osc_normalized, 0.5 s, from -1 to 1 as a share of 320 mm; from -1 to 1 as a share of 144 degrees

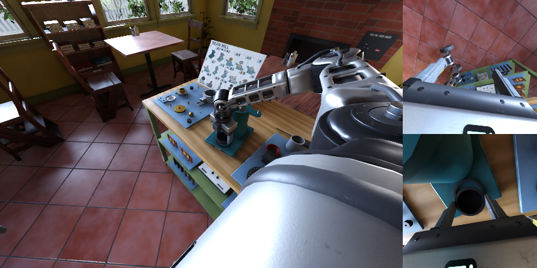R 366 -430 846, -1 -17 -99, -100 9 0, 67. L 359 240 1004, -1 0 -100, 87 -50 0, 110. Base. Head -42 47. Camera 99 -53 1342, 51 -46 -73, -67 -74 0

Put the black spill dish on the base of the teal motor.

[0.008, -0.033, -0.041, 0.000, 0.000, 0.000, -0.04, 0.000, 0.000, 0.000, 0.000, 0.000, 0.000, -1.00, 0.000, 0.000, 0.000, 0.000, 0.000]
